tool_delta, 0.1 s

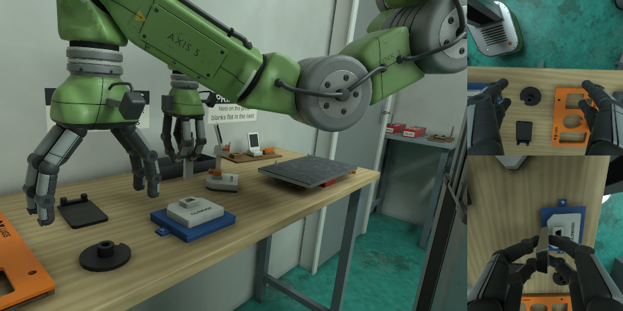R -103 177 680, 0 100 1, 72 1 -69, 7, tips 18 -13 146, 18 10 146, -18 5 145, -18 -4 145. L -161 158 376, 0 100 -1, -68 0 -73, 118, tips 19 67 147, 18 -67 147, -18 -67 147, -18 67 146. Base. Camera 318, 2 24 97, 100 -7 0

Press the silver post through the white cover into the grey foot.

R479531514500500499493t500530482i500457469m500462469r500540468 L500500500500500500501t500501500i500500500m500500500r500501500 B500500500
